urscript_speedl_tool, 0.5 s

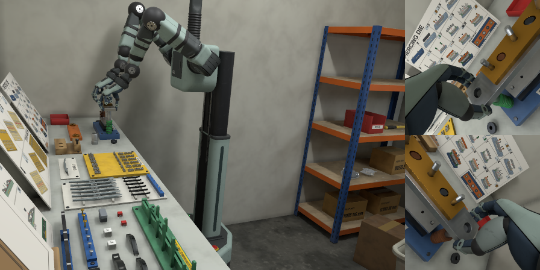R -486 326 1742, -1 100 0, -87 -1 -50, 44, tips 13 10 105, 20 67 105, 6 66 105, -8 34 49. L -401 326 1552, 0 100 0, 95 0 32, 44, tips 13 -9 105, 20 -67 105, 5 -65 105, -8 -34 49. Base. Camera 470, 2 26 97, 100 -8 0

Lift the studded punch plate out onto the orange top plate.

speedl(in_tool([0.000, 0.001, -0.037, 0.00, 0.00, 0.00]), a=5) # right
rq_move(163) # right
set_thumb([0.000, 0.000, 0.000]) # right
set_index([0.000, 0.000, 0.000]) # right
set_middle([0.000, 0.000, 0.000]) # right
set_ring([0.000, 0.004, -0.003]) # right
speedl(in_tool([0.001, 0.000, -0.039, 0.00, 0.00, 0.00]), a=5) # left
rq_move(163) # left
set_thumb([0.000, 0.000, 0.000]) # left
set_index([0.000, 0.000, 0.000]) # left
set_middle([0.000, 0.000, 0.000]) # left
set_ring([0.000, -0.002, -0.001]) # left
set_base([0.000, 0.000, 0.000])
